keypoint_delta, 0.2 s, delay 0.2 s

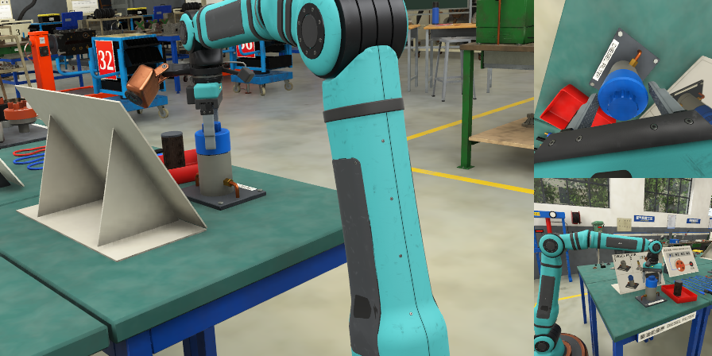R -133 295 1350, 0 100 1, -1 1 -100, 86. Base. Camera 423, -2 28 96, 100 6 0

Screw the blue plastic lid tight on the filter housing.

R501501501452500441545498556 B500500500
